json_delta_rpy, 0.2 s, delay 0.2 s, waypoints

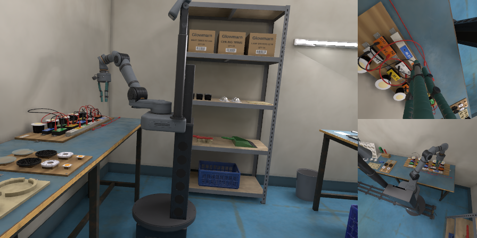R 520 -241 936, -8 9 -99, -97 -23 6, 24. Base. Camera -146 1584 1124, 5 -99 -16, -100 -6 6

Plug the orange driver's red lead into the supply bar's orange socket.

{"arm": {"position": {"x": -24.6, "y": 35.2, "z": -12.1}, "rotation": {"roll": 11.8, "pitch": 10.9, "yaw": -18.8}}, "base": {"forward": 0.0, "left": 0.6, "turn_left": 0.0}}
